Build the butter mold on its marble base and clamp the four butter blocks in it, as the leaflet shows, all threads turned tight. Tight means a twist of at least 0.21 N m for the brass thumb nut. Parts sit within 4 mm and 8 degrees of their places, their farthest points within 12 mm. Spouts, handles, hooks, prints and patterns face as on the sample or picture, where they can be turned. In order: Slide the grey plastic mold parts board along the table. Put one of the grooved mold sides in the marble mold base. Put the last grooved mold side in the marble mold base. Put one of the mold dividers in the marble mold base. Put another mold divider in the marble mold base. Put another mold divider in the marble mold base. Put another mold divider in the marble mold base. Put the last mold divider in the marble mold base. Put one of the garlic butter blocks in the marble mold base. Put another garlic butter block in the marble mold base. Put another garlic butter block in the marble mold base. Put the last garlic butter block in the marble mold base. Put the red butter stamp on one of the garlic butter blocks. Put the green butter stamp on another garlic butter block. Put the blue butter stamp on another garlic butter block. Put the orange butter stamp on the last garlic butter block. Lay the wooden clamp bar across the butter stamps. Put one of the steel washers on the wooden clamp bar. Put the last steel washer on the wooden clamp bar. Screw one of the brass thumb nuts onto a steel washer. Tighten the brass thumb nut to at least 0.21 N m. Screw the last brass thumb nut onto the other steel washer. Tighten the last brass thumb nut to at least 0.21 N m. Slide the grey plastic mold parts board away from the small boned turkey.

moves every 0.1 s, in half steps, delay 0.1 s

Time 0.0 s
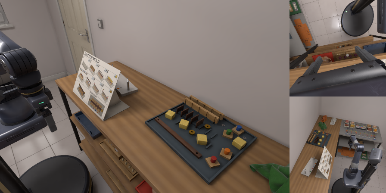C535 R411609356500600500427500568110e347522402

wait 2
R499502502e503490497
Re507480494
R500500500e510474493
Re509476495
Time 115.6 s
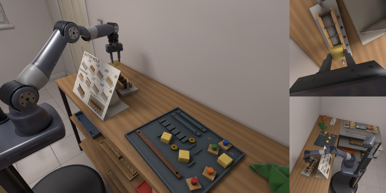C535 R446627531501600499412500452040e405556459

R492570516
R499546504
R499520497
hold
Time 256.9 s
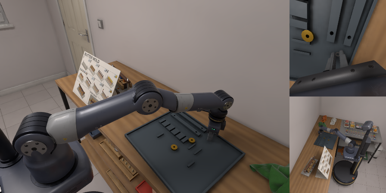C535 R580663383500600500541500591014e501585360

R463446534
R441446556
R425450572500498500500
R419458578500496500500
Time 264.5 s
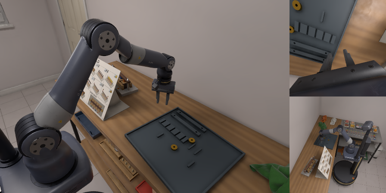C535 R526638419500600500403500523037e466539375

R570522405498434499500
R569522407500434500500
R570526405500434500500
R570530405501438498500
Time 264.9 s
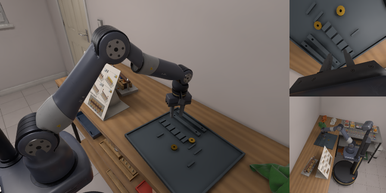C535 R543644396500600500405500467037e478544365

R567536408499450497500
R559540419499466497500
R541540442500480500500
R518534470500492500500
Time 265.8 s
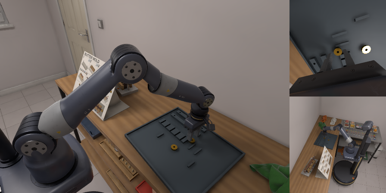C535 R557656378500600500419500442037e488553357

hold
R497498501
R497498503
hold
hold
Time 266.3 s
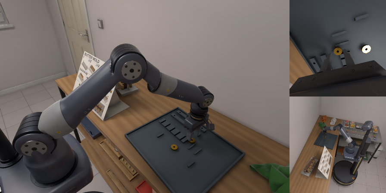C535 R557656378500600500419500442037e488553357

hold
R496508499
R496516499
R498522499
R498524499
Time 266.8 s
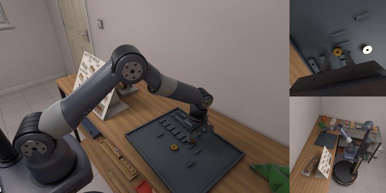C535 R557658378500600500419500442037e489554357

R499520497
R499512497
R498506499
hold
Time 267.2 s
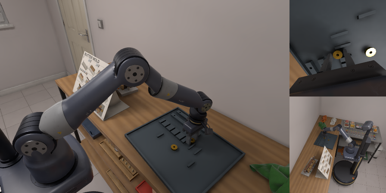C535 R557662378500600500419500442037e490556358

R498498499
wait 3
R498498499500500500482
hold
hold
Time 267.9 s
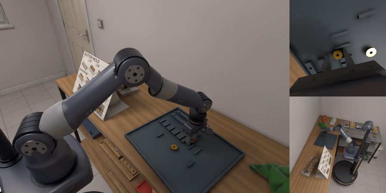C535 R557663378500600500419500442034e490556358

hold
R498490499
R498472499
R494448504500498500500
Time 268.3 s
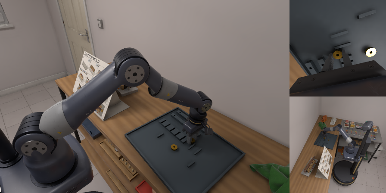C535 R557662378500600500419500442029e490556358

R489422515500494500500
R478408533500486500500
R464410556500474500500
R452420574500464500500
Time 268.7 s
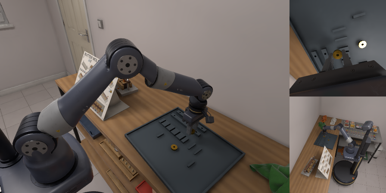C535 R554645384500600500424500435029e482546360

R445432587500458500500
R441446594500454500500
R438456595500454500500
R438464597502456501500
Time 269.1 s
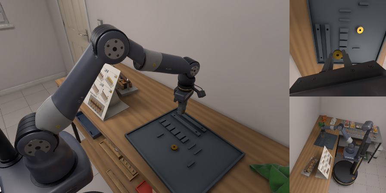C535 R543632401501600499445500417029e474540365

R436468601502456501500
R436476601499456502500
R436478603500454500500
R436482603502454501500
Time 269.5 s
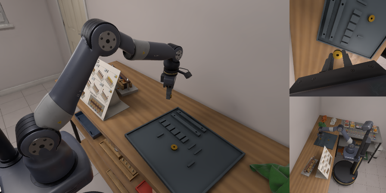C535 R530625423500600499476499403029e466539374

R434482602502454501500
R435484600500456500500
R435484600500456500500
R436488603502454501500
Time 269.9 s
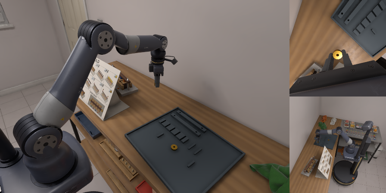C535 R515622445501600499510499401029e461542385

R436492603502456501500
R436498601502458501500
R436506601500458500500
R442520592500466500500
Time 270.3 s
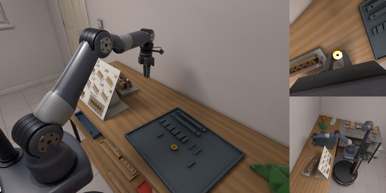C535 R501620469500600499543499410029e456551398

R450536578502476501500
R467542554502486501500
R483538526502494501500
R494524506
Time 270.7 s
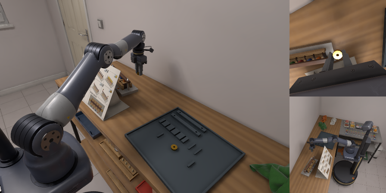C535 R491627486500600499560499420029e453568411

R499508497
hold
hold
hold
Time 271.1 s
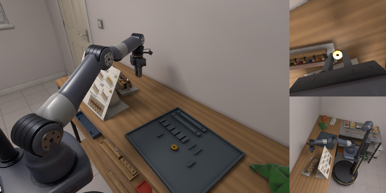C535 R490631487500600500560500420029e453569411

hold
R501498496
R502498494
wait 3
B500503500
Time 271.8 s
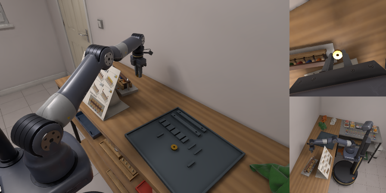C535 R490631487500600500560500420029e453569411

B500511500
B500522500
B500533500
B500544500
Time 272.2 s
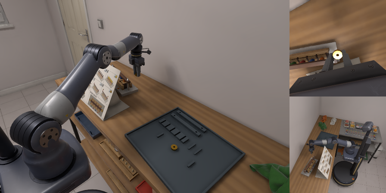C535 R485631493500600500560500420029e447569417

B500552500
B500559500
B500562501
B500565501
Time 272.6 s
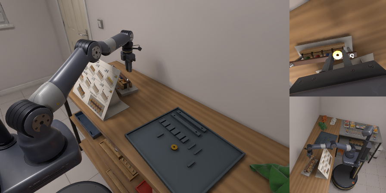C535 R470631509500600500560500420029e435569431

B500565500
B500564500
B500560500
B500553500
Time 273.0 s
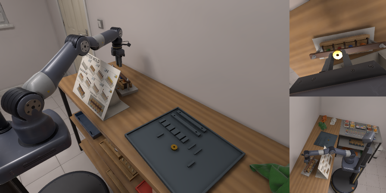C535 R451631531500600500561500420029e416569452

B500546500
B500536500
B500527500
B500516500
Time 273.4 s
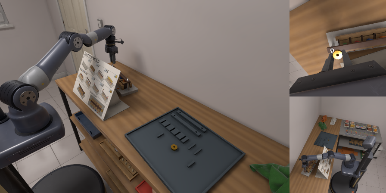C535 R439631544500600500561500420029e403569467

hold
hold
hold
hold
